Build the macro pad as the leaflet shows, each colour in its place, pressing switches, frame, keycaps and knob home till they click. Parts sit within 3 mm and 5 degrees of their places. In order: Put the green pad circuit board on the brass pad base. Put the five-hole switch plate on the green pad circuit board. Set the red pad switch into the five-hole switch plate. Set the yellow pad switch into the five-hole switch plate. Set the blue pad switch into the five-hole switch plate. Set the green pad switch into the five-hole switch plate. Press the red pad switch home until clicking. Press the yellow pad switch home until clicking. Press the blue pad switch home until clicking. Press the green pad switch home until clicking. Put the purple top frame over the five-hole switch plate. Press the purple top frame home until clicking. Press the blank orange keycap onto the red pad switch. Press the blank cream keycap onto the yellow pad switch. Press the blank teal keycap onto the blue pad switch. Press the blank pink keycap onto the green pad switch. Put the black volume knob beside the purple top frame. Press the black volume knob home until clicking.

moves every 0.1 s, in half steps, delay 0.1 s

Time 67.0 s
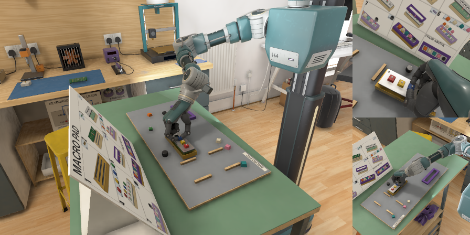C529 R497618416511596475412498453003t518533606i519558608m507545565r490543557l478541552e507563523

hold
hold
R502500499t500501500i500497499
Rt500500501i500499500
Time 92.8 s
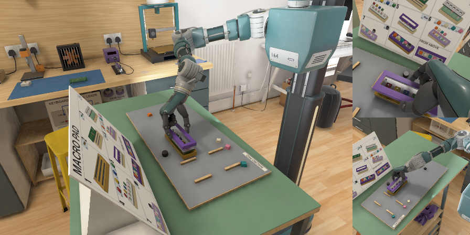C529 R495611417518593467411501455032t515511624i515572625m506545563r490542556l478542551e506555527

R503516501
R502512499500500500500
R504512498
R504510498
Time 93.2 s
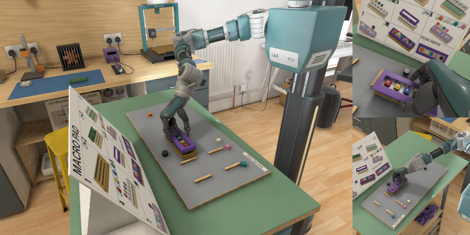C529 R495615417518593467411501455032t515511624i515572625m506545563r490542556l478542551e506557527

R504508498
R502504499
hold
hold
Rt501512499i501489498
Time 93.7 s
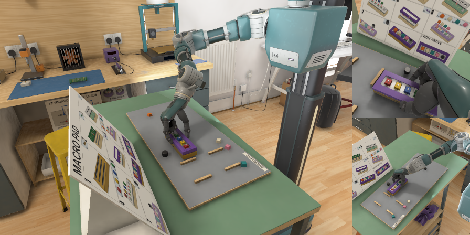C529 R495616417518593467411501455034t516510624i515574626m506545563r490542556l478542551e506558527

R502498499t500501500i500500501
Rt500499500i500501500
Rt500499500i500501500
Rt500498500i500502499
R502496499t500498500i500502500
R503486501t500496500i500508500m500499504r500500503l501498502
R504476500t499505500i500498500m500499511r500498510l501497509
R509478500t499511500i500495500
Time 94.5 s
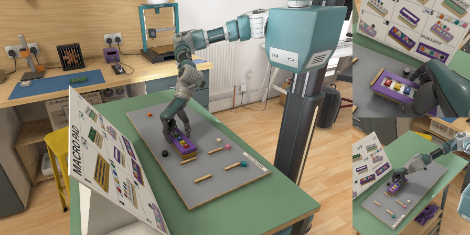C529 R495614417518593467411501455040t516506624i515579625m506544566r490542558l479541552e506557527

R511488499501500502500t500513500i500495500
R507494501t500507500
R504498500i500494499l500500499
Ri500498500l500500499
